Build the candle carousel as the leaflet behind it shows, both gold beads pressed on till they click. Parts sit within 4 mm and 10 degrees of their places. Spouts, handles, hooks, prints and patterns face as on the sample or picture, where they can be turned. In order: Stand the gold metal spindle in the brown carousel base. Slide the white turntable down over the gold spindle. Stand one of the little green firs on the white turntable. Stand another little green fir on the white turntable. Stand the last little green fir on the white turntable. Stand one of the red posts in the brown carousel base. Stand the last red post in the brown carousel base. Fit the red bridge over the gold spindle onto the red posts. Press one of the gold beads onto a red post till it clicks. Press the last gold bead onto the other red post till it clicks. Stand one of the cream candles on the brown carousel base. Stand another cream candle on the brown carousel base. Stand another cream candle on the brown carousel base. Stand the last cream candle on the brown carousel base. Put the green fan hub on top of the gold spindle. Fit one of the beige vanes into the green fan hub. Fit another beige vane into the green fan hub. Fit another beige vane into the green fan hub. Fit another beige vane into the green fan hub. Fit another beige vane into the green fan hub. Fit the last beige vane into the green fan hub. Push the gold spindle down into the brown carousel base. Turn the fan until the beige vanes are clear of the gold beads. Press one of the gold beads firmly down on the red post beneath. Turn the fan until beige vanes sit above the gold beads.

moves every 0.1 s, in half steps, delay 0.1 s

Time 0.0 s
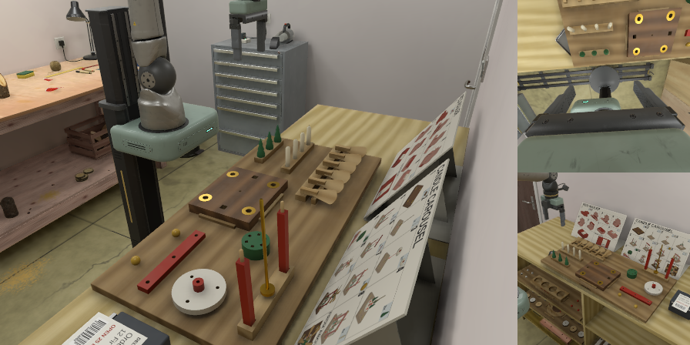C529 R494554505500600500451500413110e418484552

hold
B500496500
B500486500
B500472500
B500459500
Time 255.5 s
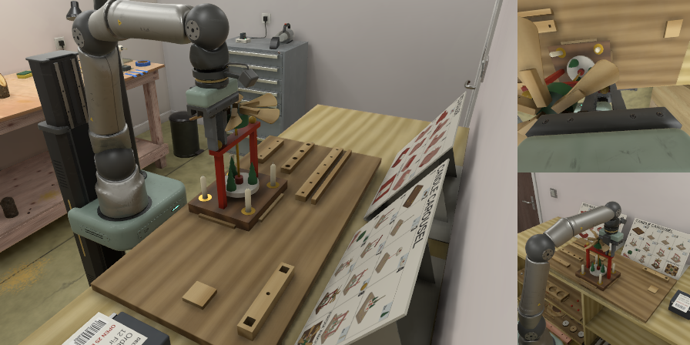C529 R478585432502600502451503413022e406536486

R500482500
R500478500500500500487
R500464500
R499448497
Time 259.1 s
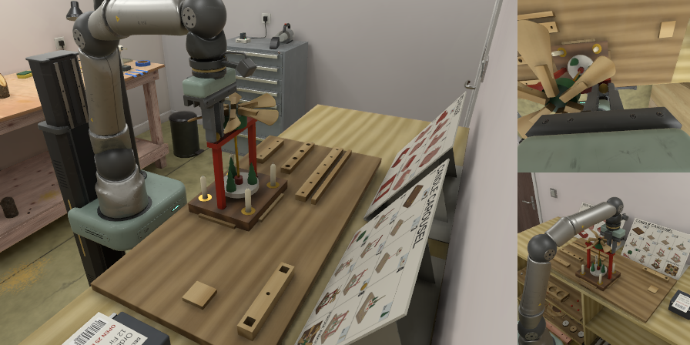C529 R477580431501600503451503413016e406537485

R504500506
hold
hold
hold
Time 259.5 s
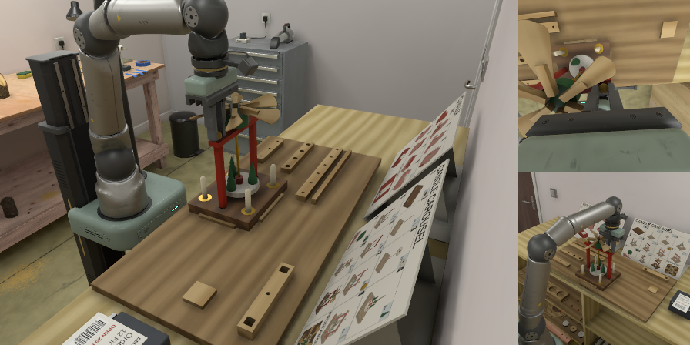C529 R478579432501600503451503413016e407537485

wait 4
R501500503
R503500503
R503500503
hold
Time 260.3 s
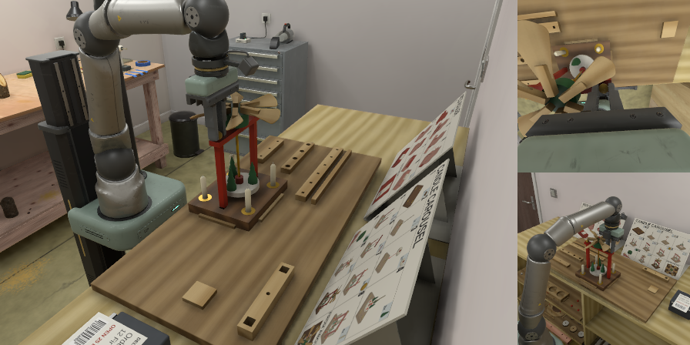C529 R478580432501600503451503413016e407537485

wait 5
R499500497
R497502497
R498504499500502500500
R500504500
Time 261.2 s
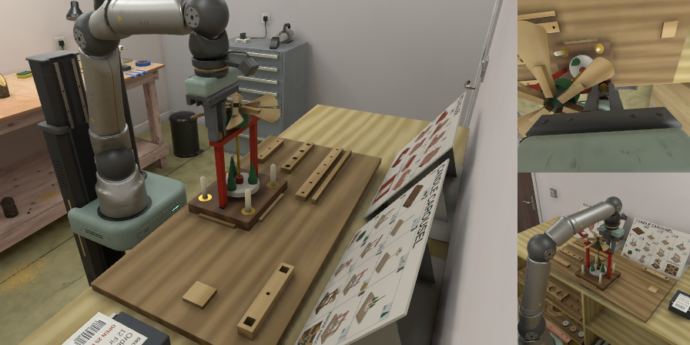C529 R478580432501600503451503413016e407537485

hold
R500502500
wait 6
R500504500
R500508500
R502514501
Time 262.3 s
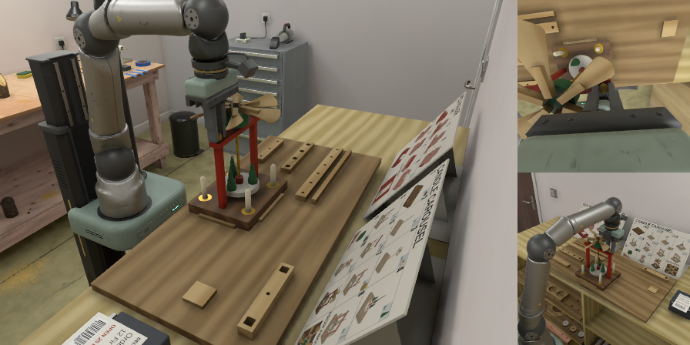C529 R478580432501600503450503413016e406537485

R502516501
R500512500
R500510500
R500510500
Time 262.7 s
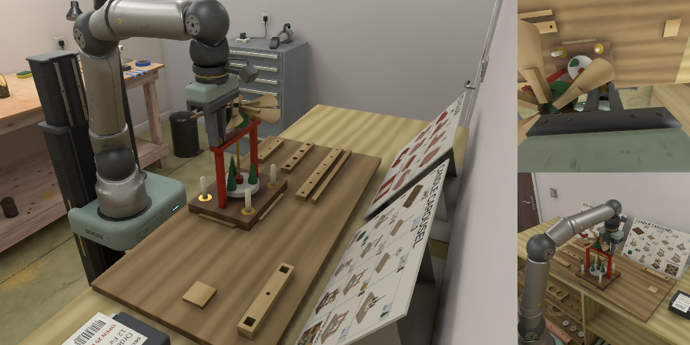C529 R478583432501600503450503413016e406537485

R500508500
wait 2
R502502501
R502506501
R502510501
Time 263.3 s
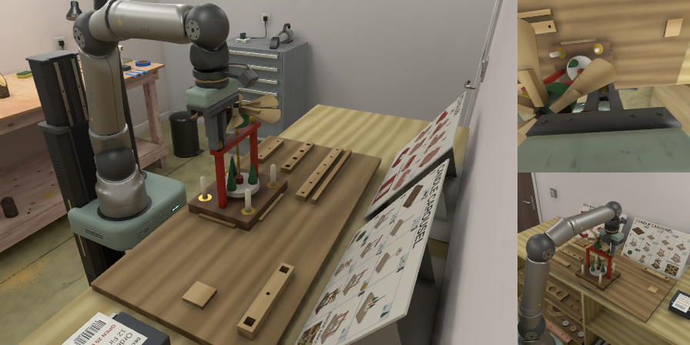C529 R478585432501600503450503413016e406537486

R502512501
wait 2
R500508500
R500504500
hold
R502502501500500500510
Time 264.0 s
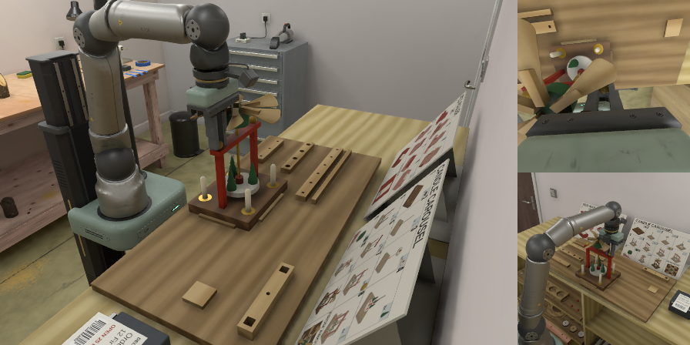C529 R478585432501600502450503413016e406537486

R502502501500500500506
hold
hold
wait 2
R498486499
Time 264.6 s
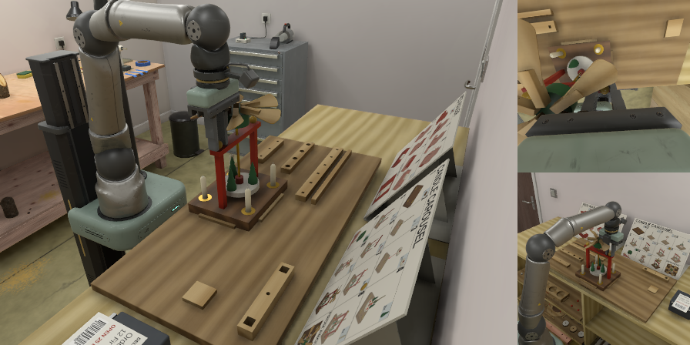C529 R478585432501600503450503413022e406537486

R499470497
R499454497
R499444497
R498436499
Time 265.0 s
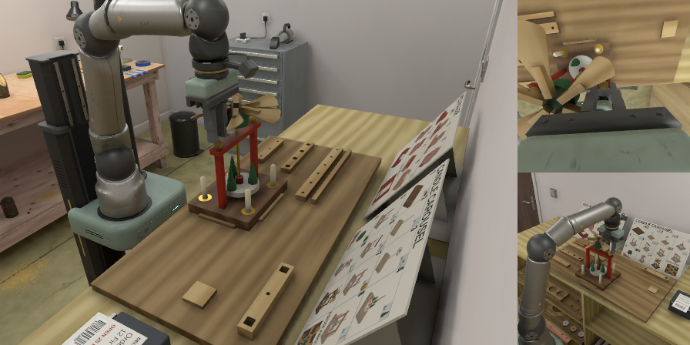C529 R478579432501600502450503413022e407537485

R499436502
R504442510
R513454520
R524476538500498500500
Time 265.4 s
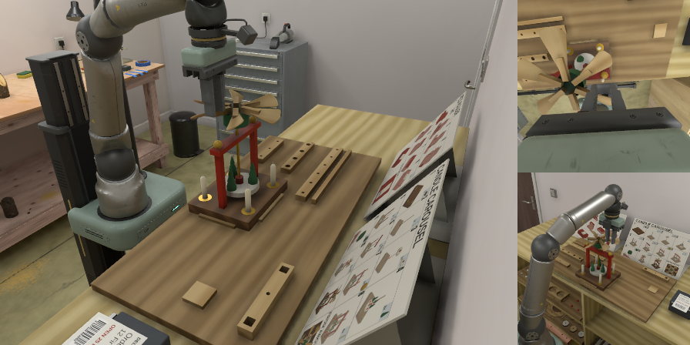C529 R478565433502600502450503413022e409538482

R529496551
R531508556500498500500
R530514549
R521518534
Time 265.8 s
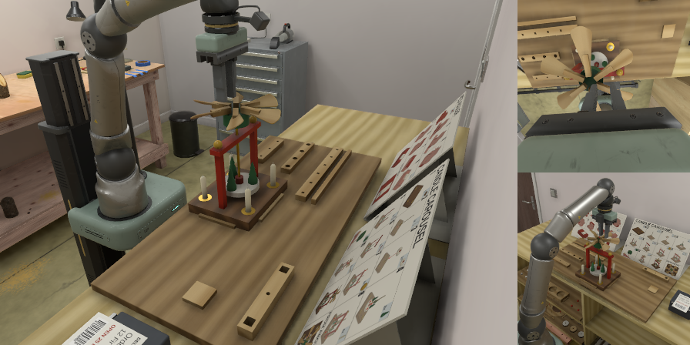C529 R483562441502600502451503413022e411538484

R510522517
R502514505
hold
hold
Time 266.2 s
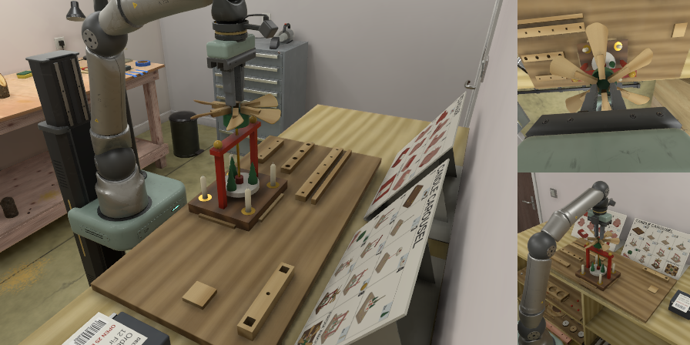C529 R487567447501600502452503413022e410537486

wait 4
R500502500
R502506501
R502508501
R501510503
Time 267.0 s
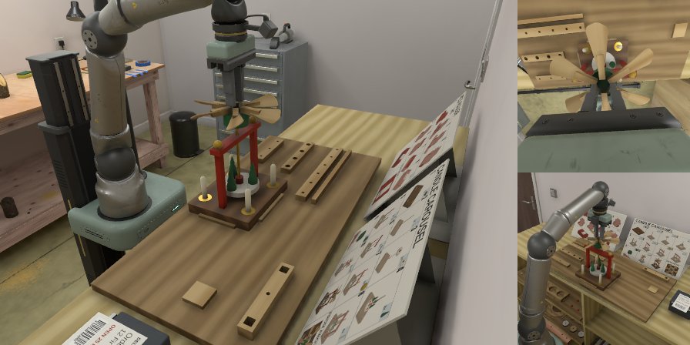C529 R487567447502600502451503413022e410537487

hold
R500504500
hold
hold
